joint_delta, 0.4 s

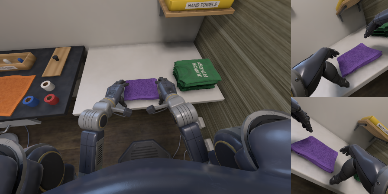R joints -4 -17 -20 139 -20 -63 18, 389 -110 882, 39 9 -92, 92 1 39, 96, tips 15 -12 123, 21 106 124, 4 106 125, -13 105 121, -28 103 103. L joints 16 -17 -34 136 -3 -61 5, 392 65 882, 35 -26 -90, -91 13 -39, 96, tips 15 12 123, 21 -106 124, 4 -106 125, -13 -107 121, -28 -104 103. Torso joints 510. Base. Head -6 60. Camera 97 -7 1355, 50 -5 -87, -11 -99 0

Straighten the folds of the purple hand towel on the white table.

R492460503499498546500500t500500500i500500500m500500500r500501500l500502499 L486452506501490546483500t500500500i500499500m500500500r500500500l500499500 B500500500
